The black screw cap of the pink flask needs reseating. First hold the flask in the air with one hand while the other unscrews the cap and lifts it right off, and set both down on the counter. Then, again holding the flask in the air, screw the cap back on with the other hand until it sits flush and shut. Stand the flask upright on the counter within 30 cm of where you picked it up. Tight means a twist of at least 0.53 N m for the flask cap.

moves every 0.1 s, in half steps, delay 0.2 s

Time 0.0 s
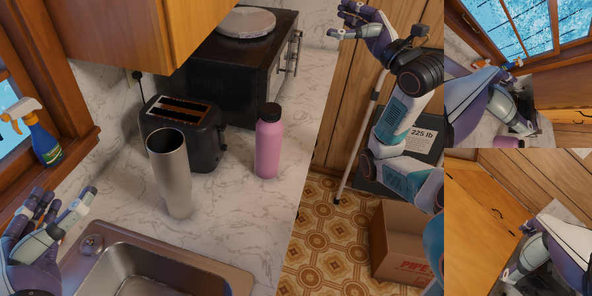C544 R563577431409491540541482590093t515490622i521603619m504605623r487605619l472601598e603667402 L444582314532484593583458464093t515510622i521397619m504395623r487394619l472398598e490651249

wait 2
Ri501500500r500493502l500498501
Ri502500500m501500500r500464501l501481507
Rm502500500r501442485l504457503
Ri502500500m502500500r503438464l509439482
Rr504460461l509450468
Rr503482471l507473470
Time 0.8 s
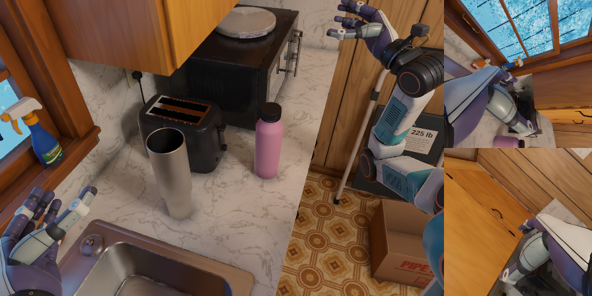C544 R563577431409491540541482590093t515490622i523603619m505605623r487572621l473583605e603667402 L444582314532484593583458464093t515510622i521397619m504395623r487394619l472398598e490651249

Rr501495487l503492483
Rr500498494
R498500503498500496500t500504500i500497501m500496500l501499497 L509504505
R489502507494500488500t500505500i500496501m500495500r500500498 L520514513500500503500
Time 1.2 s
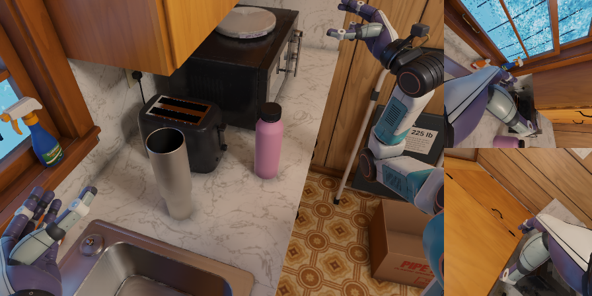C544 R563577431409491540541482590093t515490622i524603619m506605623r491532581l481533574e603667402 L444582314532484593583458464093t515510622i521397619m504395623r487394619l472398598e490651249

R481506508492500478500t500505500m500495500 L537526524499502507500e513534490
R476510504490500471500t500505500m500495500 L554538535500504510500e519546482
R474514497486498469500t500505500m500495500 L563546543501504511500e528556497
R475518493485498468500t500504500i500497501 L568550546501502511500e533558503
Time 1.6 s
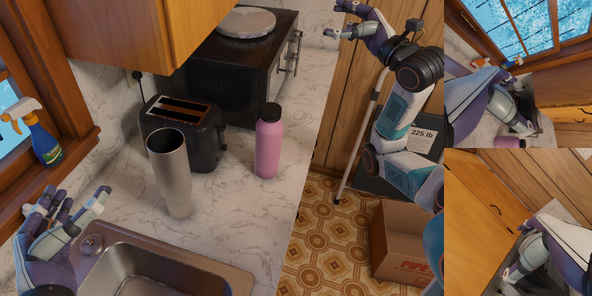C544 R560578432408501540539482590091t515495622i524600620m506601623r491531578l481532571e606663405 L448586317533485593584460464093t515510622i521397619m504395623r487394619l472398598e492655248

R475522490486500466500i500496502m500497500 L571550549501504511500e531552486
R477526484488500467500e535440520 L572550547501504511500e533548488
R478528480488498467500e546434516 L570552543501504511500e537550501
R478528483485498468500e553424514 L572552544501504511500e535542492
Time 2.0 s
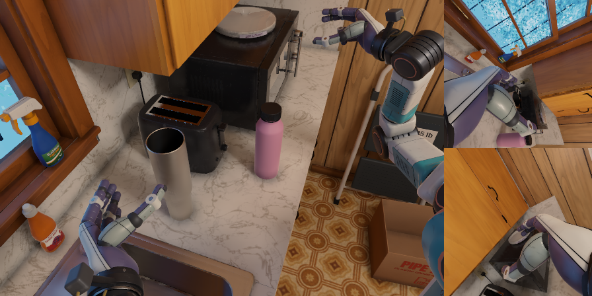C544 R554583431412528538534482592082t515499622i524597621m506596623r491531578l481532571e612651410 L463596327536488592587468462093t515510622i521397619m504395623r487394619l472398598e498667246

R480526484485500468500e551414510 L575550547501504511500e530536485
R478526483486500466500e543412506 L572550547501504511500e534538499
R473526489486498466500e540408501 L567552551501504511500e530532498
R472524493488498467500e541394494 L569552552500504513500e526526493
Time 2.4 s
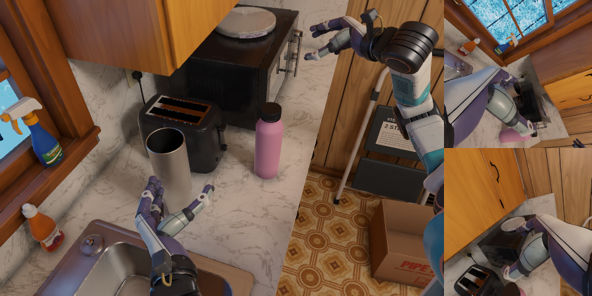C544 R549590427422552533529484594081t515500622i524595622m506595623r491531578l481532571e622634413 L479608337539490591588476460093t515510622i521397619m504395623r487394619l472398598e506677244

R475522493488498467500e544376484 L572552547500504513500e530526498
R479520491485500468500e538364471 L574550546501504511500e525522497
R476520491485500468500 L574550546501504511500e523520500
R466524491485498468500 L566552545500502510500e520518501
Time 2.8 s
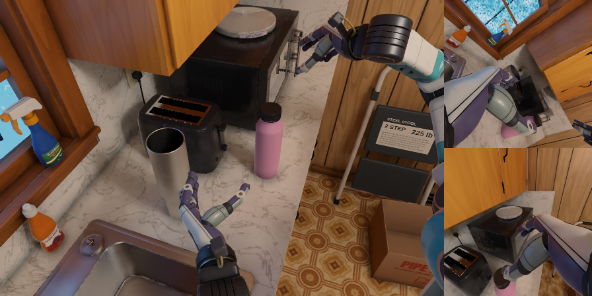C544 R543597425438574527525486596081t515500622i524595622m506595623r491531578l481532571e632610412 L494620349543494590589485457093t515510622i521397619m504395623r487394619l472398598e513684244

R463524491486496469500 L565552547500502510500e514512501
R468522492486496469500 L569552548500504513500e519514508
R469524494486498469500 L568554549500504513500e538524520
R469524494486498469500 L563556550501502511500e550530527
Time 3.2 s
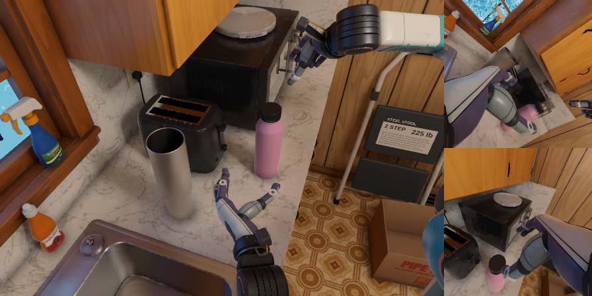C544 R538603423459590518523491597081t515500622i524595622m506595623r491531578l481532571e631584405 L510632359545497589589492455093t515510622i521397619m504395623r487394619l472398598e517687245

R471526492486498469500 L554558551
R472526493486500469500 L544560550500502503500
R477520494488500473500 L530550539
R481516495490498477500 L516536525
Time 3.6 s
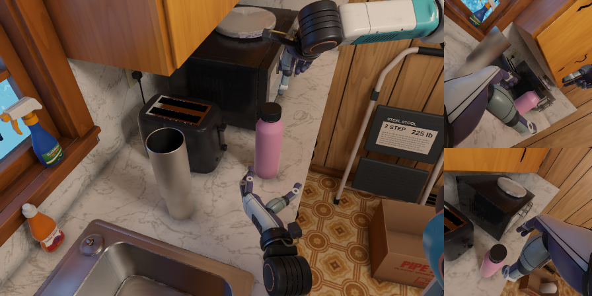C544 R532609421483598507520496598081t515500622i524595622m506595623r491531578l481532571e618570400 L524644370547500588588500453093t515510622i521397619m504395623r487394619l472398598e528693250

R488510496494498485500 L509522515
R496504499498500496500 L505508507
hold
hold
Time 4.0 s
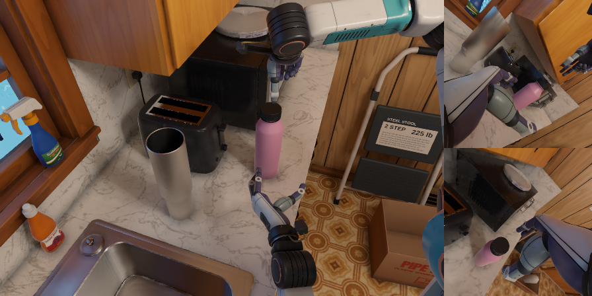C544 R528613420500600500519500598081t515500622i524595622m506595623r491531578l481532571e606565397 L529653377547500588588501453093t515510622i521397619m504395623r487394619l472398598e534696253

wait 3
R501498498
hold
hold
R501500498
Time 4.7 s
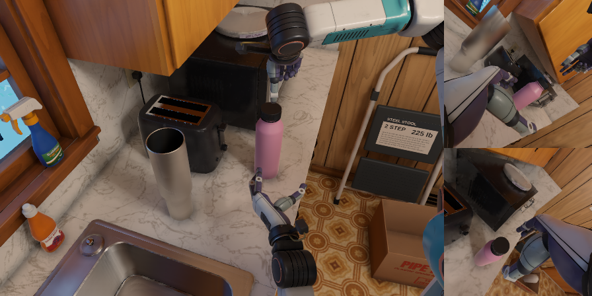C544 R528613420500600500519500598081t515500622i524595622m506595623r491531578l481532571e606565397 L529653377547500588588500453093t515510622i521397619m504395623r487394619l472398598e534696253

R501514506
R500530513t500509501i500496501m500495500r500500498l501500499
R498546522t500501500i500499500m500499500r500500499l501500500
R499556527t500505500i500497501m500497500
R499556524t500498499i499500500m500501500r500500501
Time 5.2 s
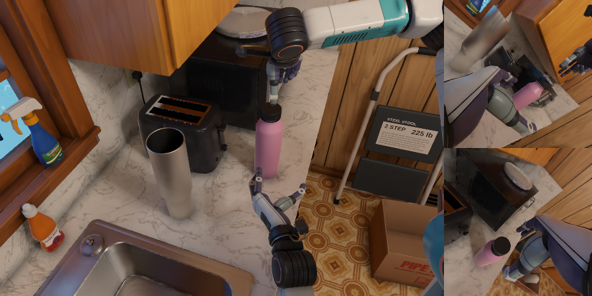C544 R528617421500600500519500598078t515501622i524594622m506594623r491531578l481532570e606566398 L529653377547500588588500453093t515510622i521397619m504395623r487394619l472398598e534696253

R501552518i499500500
R500544510i500501500
R500538503
R502532501
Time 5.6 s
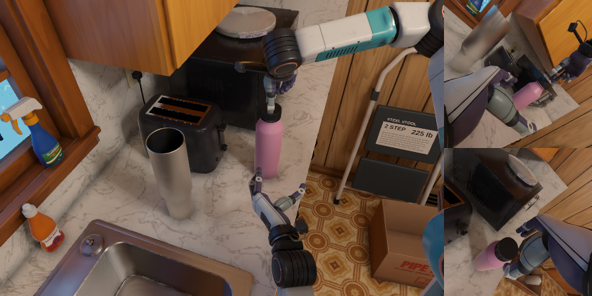C544 R528629426500600500519500598074t515503622i523593622m506593623r491531578l482532570e605571402 L529653377547500588588500453093t515510622i521397619m504395623r487394619l472398598e534696253

R500526500
R500516500
R501506498
R501500498
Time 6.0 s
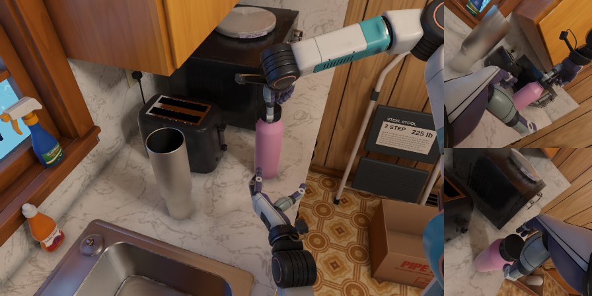C544 R528637427500600500519500598076t515502622i524593622m506593623r491531578l482532571e604574404 L529653377547500588588500453093t515510622i521397619m504395623r487394619l472398598e534696253

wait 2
R500500500t500503500i500497501m500497500
Rt500504500i500495501m500495500
Rt500504500i500495501
R501500498t500504500i500495500m500495500
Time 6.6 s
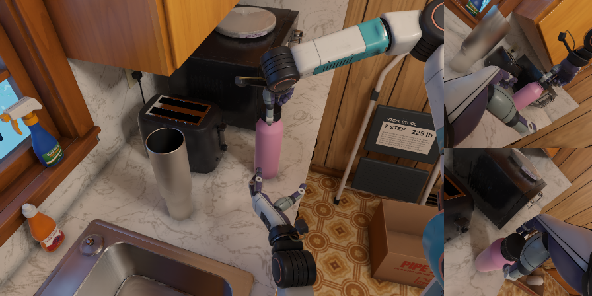C544 R528638427500600500519500598075t515503622i524593622m506593623r491531578l482532571e604574404 L529653377547500588588500453093t515510622i521397619m504395623r487394619l472398598e534696253

Ri500497500m500495500
Rt500503500i500496500m500495500
Rt500503500i500495500m500495500
Rt499503500i500494500m500495500
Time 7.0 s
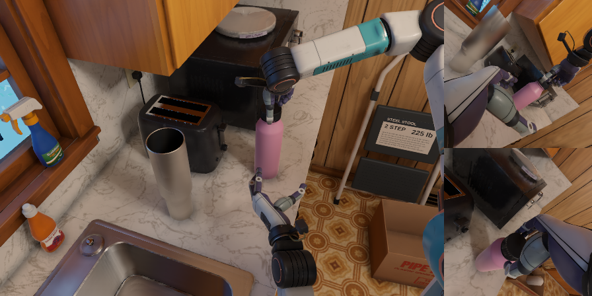C544 R528638427500600500519500598064t515508622i524586623m506586623r491531578l482532571e604574404 L529653377547500588588500453093t515510622i521397619m504395623r487394619l472398598e534696253

Rt499503500i500495500m500495500
Rt500503500i500495500m500495500
Rt500501500i500495500m501500500
Rt501508499m500496499r500500499
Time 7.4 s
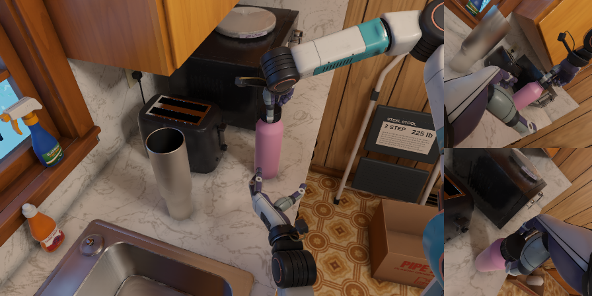C544 R528638427500600500519500598055t515511622i524581623m506581623r491531578l482532571e604574404 L529653377547500588588500453093t515510622i521397619m504395623r487394619l472398598e534696253

Rt502528494i499487499m500486496r500499496l501500497
Rt504544484i498477496m499476492l502499496
Rt505548481i497473495m499473491r500499496
Rt505548480i497471494m499472490r500499496l502500496
Rr500499496l502499496
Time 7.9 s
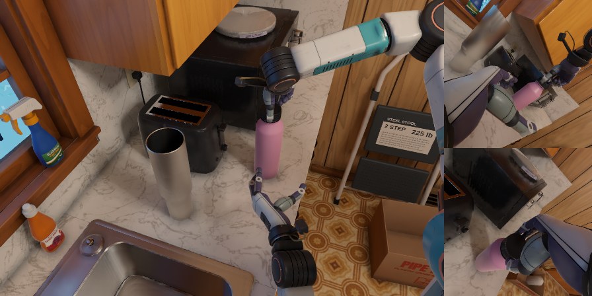C544 R528638427500600500519500598050t516514622i524579623m506579623r492531575l482531567e604574404 L529653377547500588588500453093t515510622i521397619m504395623r487394619l472398598e534696253

Rr500499496
Rt504548479r500499496l501499496
R500498500
R502488497r500499496l500500497 L500500503
R502476494r500499496l500500498 L498500506
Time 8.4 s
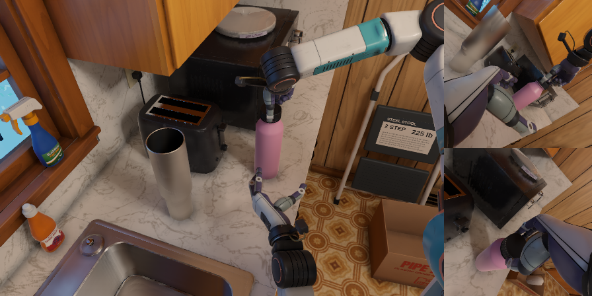C544 R528638427500600500519500598049t516515622i524579623m504579623r492529572l484530562e605574404 L529653377547500588588500453093t515510622i521397619m504395623r487394619l472398598e534696253

R503468490 L498500506
R504468485r500500496l500501498 L495500506
R505476484500506500500 L495502509
R504484485501514498500 L494502511
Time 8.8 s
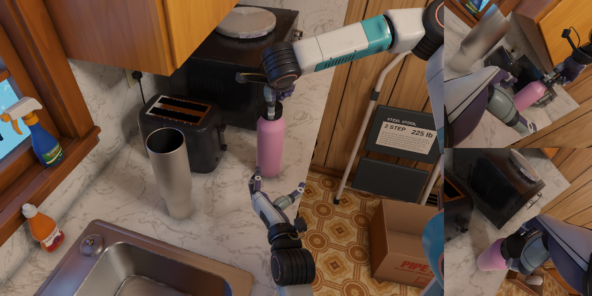C544 R528634426500600500519500598049t515515623i525578623m504579623r492528568l483530559e605573403 L528654378547500588588500453093t515510622i521397619m504395623r487394619l472398598e534696254

R505488481501522498500r500500497 L495500509
R507488475500530500500 L495500506498498499500
R508488471500534500500 L496502505
R509490469500536500500 L499500504500500500500
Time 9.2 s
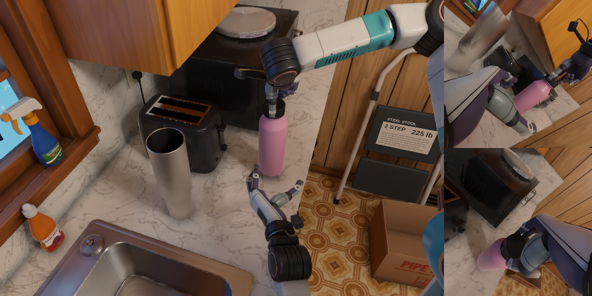C544 R529631422500600501529499596049t515515623i525578623m504579623r492528565l483531557e603569401 L527654381548500588588500452093t515510622i521397619m504395623r487394619l472398598e533695256

R508490468500536500500
R509490466498536499500
R511490467498536499500 L501500498
R511490467500536500500
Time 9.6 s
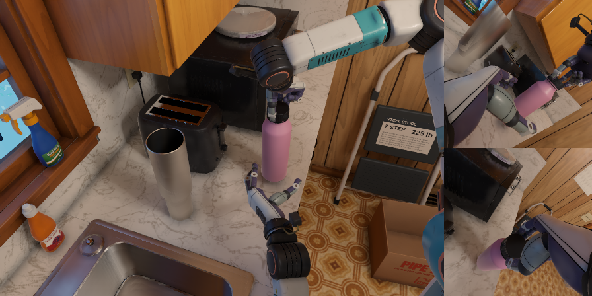C544 R531629415500600501554500584049t514515623i525578623m504579623r492528564l483531557e598565397 L526654382547500588588500453093t515510622i521397619m504395623r487394619l472398598e533695257

R509490466500536500500
R509490466500536500500
R509490466500536500500e483494492
R511490467500536500500
